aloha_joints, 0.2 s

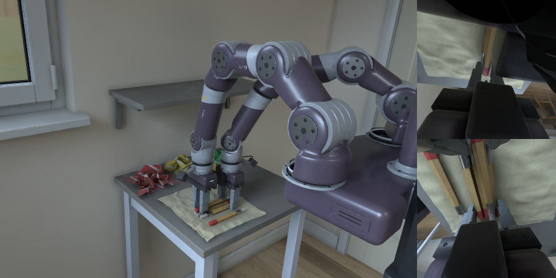R joints -33 58 32 64 0 27 -55, 436 52 796, 0 0 -100, 100 -4 0, 50. L joints -4 48 34 81 -1 17 -88, 450 161 815, -1 0 -100, -100 5 1, 23. Torso joints 773. Base. Camera -284 803 1407, 70 -63 -35, -66 -75 5
[-0.074, 0.840, 0.597, 1.416, -0.009, 0.293, -1.535, 0.25, -0.570, 1.009, 0.560, 1.110, 0.000, 0.464, -0.957, 0.53, 0.773, 0.000, 0.000, 0.000]

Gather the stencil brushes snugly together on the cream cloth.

[-0.075, 0.824, 0.596, 1.427, -0.009, 0.298, -1.534, 0.25, -0.570, 1.008, 0.560, 1.110, 0.001, 0.463, -0.958, 0.51, 0.773, 0.000, 0.000, 0.000]
